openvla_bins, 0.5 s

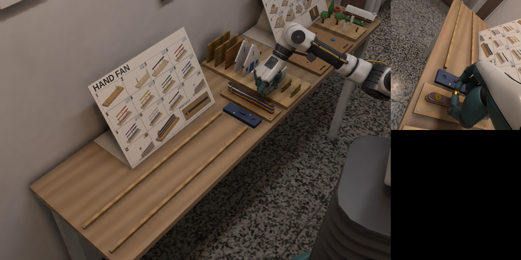R 248 -125 1519, -2 71 70, -78 43 -45, 2, tips 18 34 106, 19 57 108, 7 45 64, -10 42 58, -21 41 52. Base. Camera 1866, 0 -70 -72

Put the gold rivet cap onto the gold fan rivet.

140 144 135 127 126 125 0 128 128 128 128 128 128 128 128 128 128 128 128 128 128 128 128 128 128
